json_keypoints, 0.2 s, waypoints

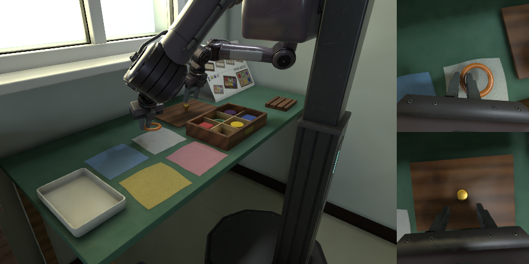R 474 -105 88, 29 -3 -96, -11 -99 0, 55. L 470 188 58, 41 -16 -90, -38 -93 -1, 13. Base. Camera -225 786 482, 53 -72 -45, -81 -59 0
{"right": {"points": [439.0, -100.9, 202.4, 477.7, -67.8, 87.5, 469.6, -141.8, 87.6]}, "left": {"points": [421.1, 207.3, 165.5, 463.9, 172.6, 57.7, 476.4, 203.2, 57.8]}, "base": [0.0, 0.0, 0.000]}

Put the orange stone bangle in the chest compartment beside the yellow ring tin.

{"right": {"points": [438.9, -100.9, 202.6, 477.5, -67.8, 87.7, 469.4, -141.8, 87.7]}, "left": {"points": [391.9, 194.9, 172.0, 429.7, 155.5, 64.1, 444.4, 180.8, 64.0]}, "base": [0.1, 0.0, 0.000]}
